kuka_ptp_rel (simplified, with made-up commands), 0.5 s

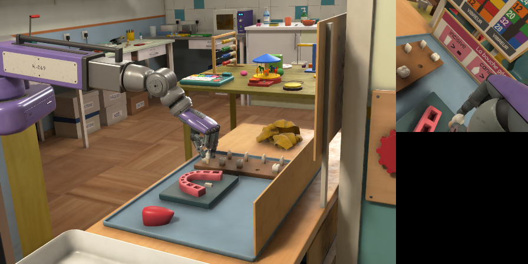R joints 17 83 81 3 -46 -5, 697 -170 108, 1 0 -100, 97 -23 1, 0, tips 15 37 121, 16 63 122, 7 32 71, -8 28 65, -17 31 57. Torso joints 676. Base. Camera 786 -1348 539, -9 95 -30, 100 8 -5

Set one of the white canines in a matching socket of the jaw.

PTP_REL {A1 5.92, A2 -3.42, A3 -33.7, A4 5.38, A5 2.76, A6 -8.81}
